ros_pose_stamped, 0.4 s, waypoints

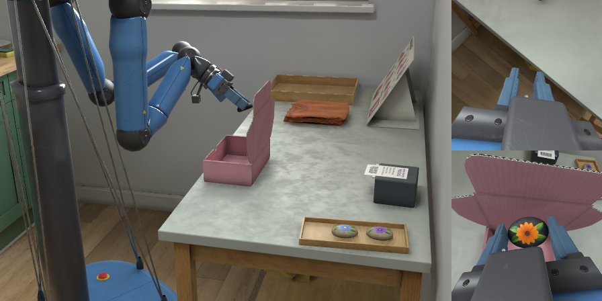R 400 -308 973, 39 -71 -59, -73 -63 28, 65. L 592 46 886, 54 -26 -80, -44 -90 0, 26. Base. Camera -790 -1663 1530, 59 72 -37, 77 -64 -3
right_pose: {position: {x: 0.4004, y: -0.3076, z: 0.9732}, orientation: {x: 0.835, y: -0.315, z: 0.343, w: 0.294}}
right_gripper: {position: 0.0647}
left_pose: {position: {x: 0.5925, y: 0.0465, z: 0.8858}, orientation: {x: 0.924, y: -0.212, z: 0.311, w: 0.071}}
left_gripper: {position: 0.0262}
base: {forward: 0.0000, left: 0.0000, turn_left: 0.000}

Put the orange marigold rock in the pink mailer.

right_pose: {position: {x: 0.4309, y: -0.3088, z: 0.8330}, orientation: {x: 0.895, y: -0.346, z: 0.261, w: 0.102}}
right_gripper: {position: 0.0547}
left_pose: {position: {x: 0.5925, y: 0.0465, z: 0.8856}, orientation: {x: 0.924, y: -0.212, z: 0.311, w: 0.071}}
left_gripper: {position: 0.0257}
